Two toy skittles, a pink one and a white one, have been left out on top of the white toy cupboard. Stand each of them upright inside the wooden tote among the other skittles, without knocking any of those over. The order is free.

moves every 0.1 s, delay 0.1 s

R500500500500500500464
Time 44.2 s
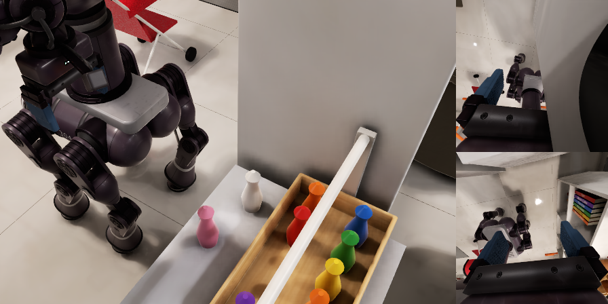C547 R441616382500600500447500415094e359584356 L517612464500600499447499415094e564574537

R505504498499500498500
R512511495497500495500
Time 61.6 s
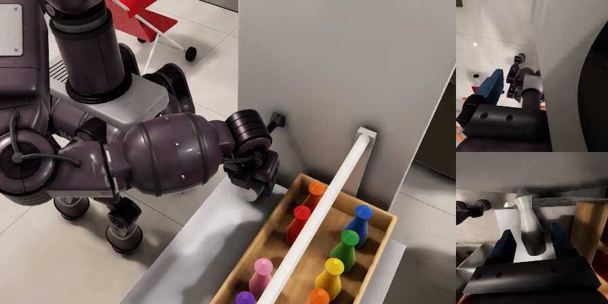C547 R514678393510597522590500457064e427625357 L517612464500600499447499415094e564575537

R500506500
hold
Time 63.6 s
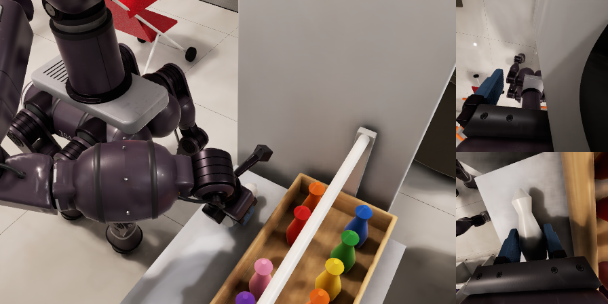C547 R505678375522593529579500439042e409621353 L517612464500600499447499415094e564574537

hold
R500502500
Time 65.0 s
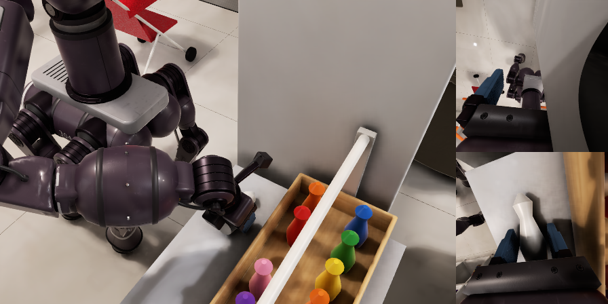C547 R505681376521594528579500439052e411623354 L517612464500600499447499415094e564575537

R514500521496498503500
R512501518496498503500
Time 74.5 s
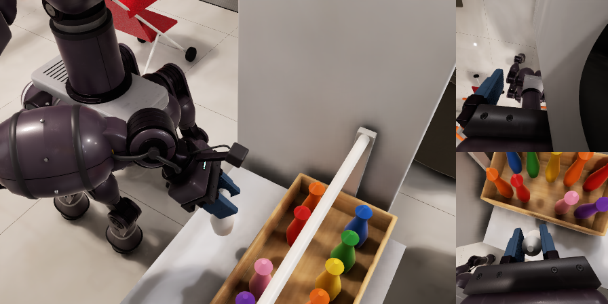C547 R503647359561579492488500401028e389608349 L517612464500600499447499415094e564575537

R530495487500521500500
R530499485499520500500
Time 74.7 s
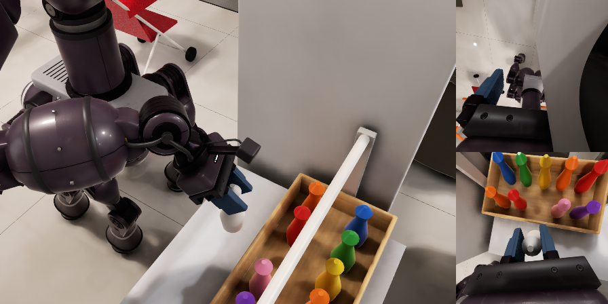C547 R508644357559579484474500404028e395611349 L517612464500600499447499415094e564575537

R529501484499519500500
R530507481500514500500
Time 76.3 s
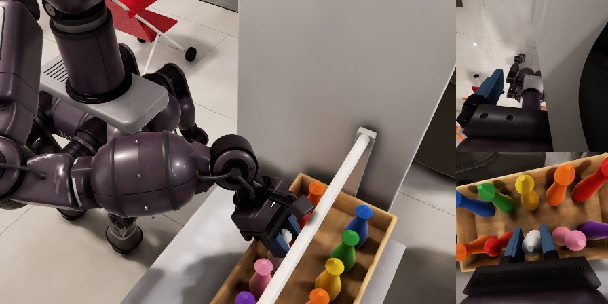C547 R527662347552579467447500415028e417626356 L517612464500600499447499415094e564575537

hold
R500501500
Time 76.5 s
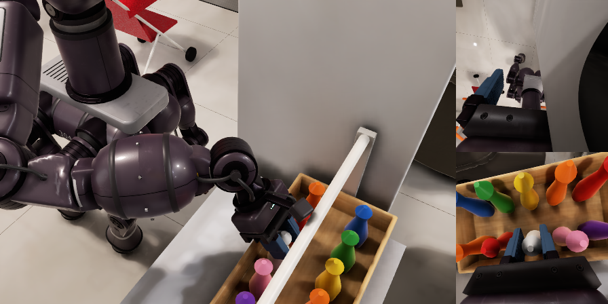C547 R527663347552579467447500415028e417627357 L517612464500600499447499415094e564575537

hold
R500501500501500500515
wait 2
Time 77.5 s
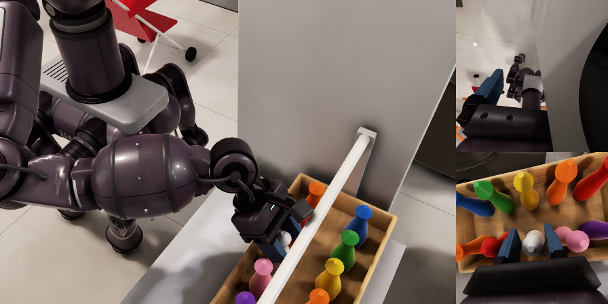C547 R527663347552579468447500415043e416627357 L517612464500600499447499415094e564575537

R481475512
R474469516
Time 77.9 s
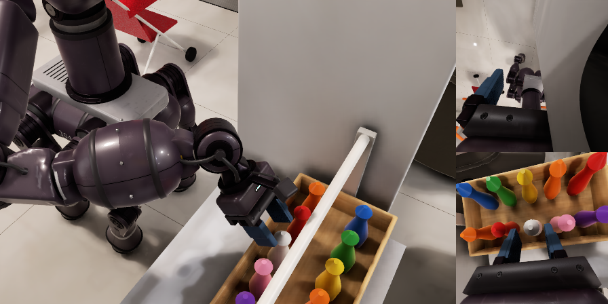C547 R520654351552579468447500415043e410623354 L517612464500600499447499415094e564575537

R468471521500500500540
R470474519500500500540e477480493
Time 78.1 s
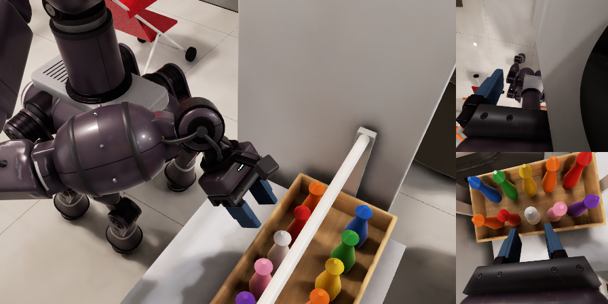C547 R513647356552579468447500415043e405620352 L517612464500600499447499415094e564575537

R476481515500500500540
R483487511500500500526
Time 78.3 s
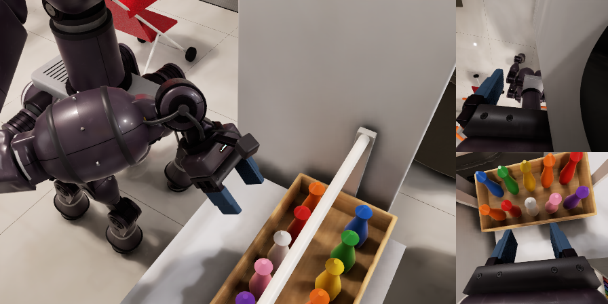C547 R507642360552579468447500415067e400616351 L517612464500600499447499415094e564575537

R491494506
hold
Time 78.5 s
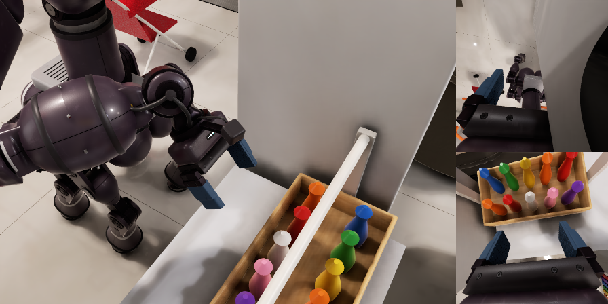C547 R503639362553579468447500415093e397613350 L517612464500600499447499415094e564575537

hold
hold
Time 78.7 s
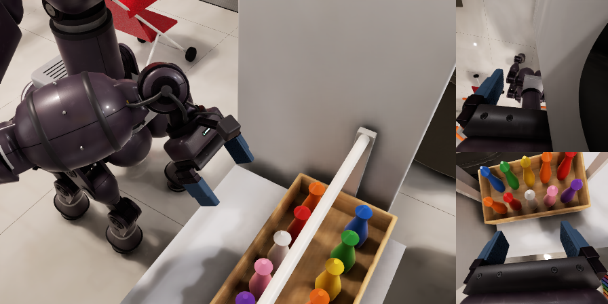C547 R502638363553579468447500415093e396613350 L517612464500600499447499415094e564575537

hold
hold
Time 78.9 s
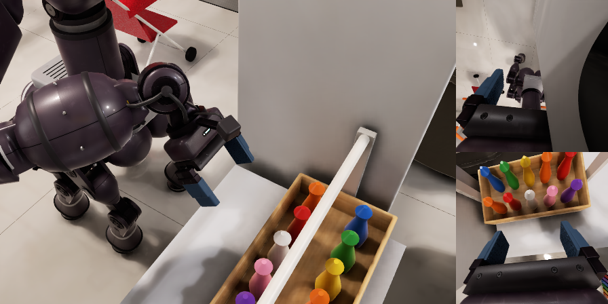C547 R502638363552579468447500415093e396613350 L517612464500600499447499415094e564575537

hold
hold
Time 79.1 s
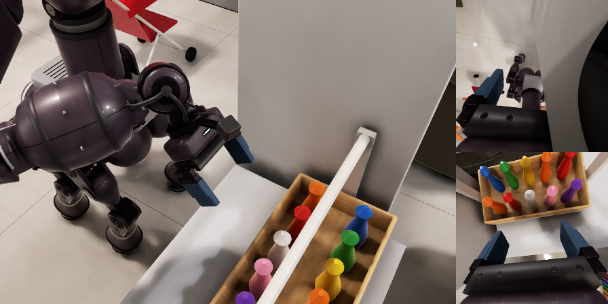C547 R502638363552579468447500415093e396613350 L517612464500600499447499415094e564575537

hold
hold
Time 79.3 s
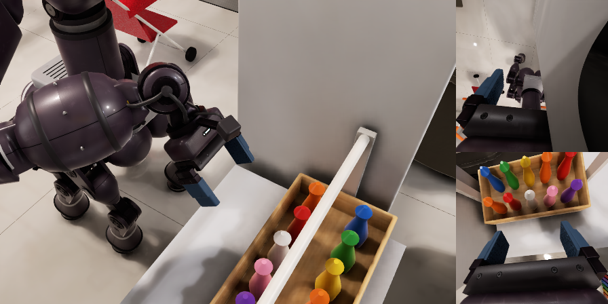C547 R502638363552579468447500415093e396613350 L517612464500600499447499415094e564575537

done
